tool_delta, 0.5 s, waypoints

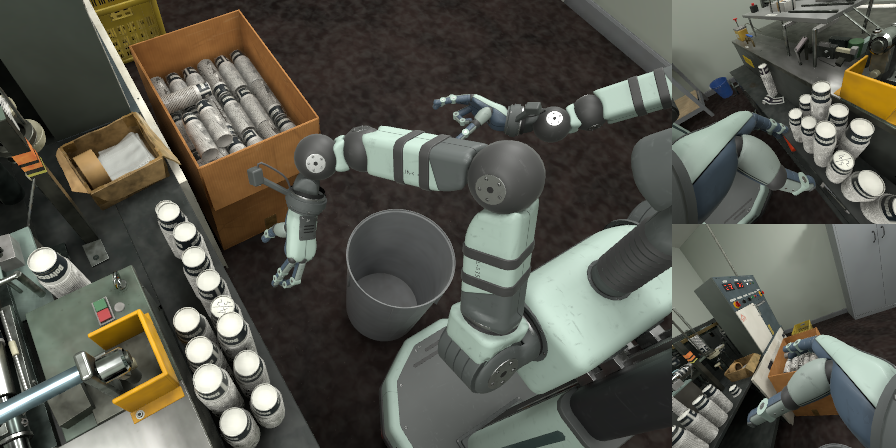R 273 782 691, -91 24 -34, -35 2 94, 81, tips 13 -11 103, 20 89 104, 5 90 105, -9 33 55. L -67 779 366, -53 85 -2, -33 -18 92, 68, tips 13 1 104, 19 -79 107, 5 -80 105, -9 -34 55. Camera 1726, 4 87 49, 100 -5 0

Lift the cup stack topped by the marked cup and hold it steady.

R500500500t500500500i500500500m500500500r500500500 L446500594516539501489t500494501i501495499m500504500r500500499
